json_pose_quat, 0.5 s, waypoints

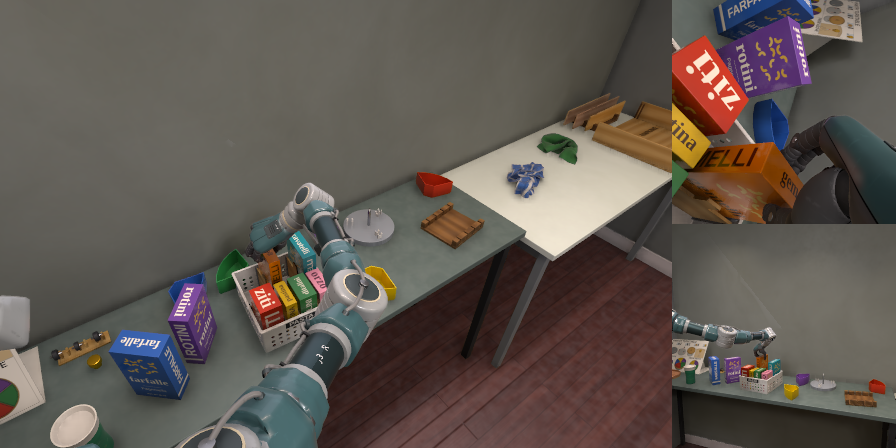R 691 -259 187, 46 11 -88, -22 98 1, 24, tips 14 25 124, 23 63 126, 7 64 125, -10 43 56, -22 42 51. Base. Camera -78 -241 921, 74 -20 -65, -26 -96 -1
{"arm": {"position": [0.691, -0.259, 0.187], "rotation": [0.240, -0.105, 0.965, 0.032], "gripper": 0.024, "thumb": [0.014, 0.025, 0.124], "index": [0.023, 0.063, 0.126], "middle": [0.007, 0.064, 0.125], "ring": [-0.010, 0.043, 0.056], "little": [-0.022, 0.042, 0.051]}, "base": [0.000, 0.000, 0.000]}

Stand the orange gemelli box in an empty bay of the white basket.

{"arm": {"position": [0.691, -0.259, 0.157], "rotation": [0.241, -0.105, 0.964, 0.032], "gripper": 0.009, "thumb": [0.016, 0.043, 0.119], "index": [0.022, 0.052, 0.122], "middle": [0.005, 0.056, 0.122], "ring": [-0.011, 0.043, 0.056], "little": [-0.021, 0.042, 0.051]}}
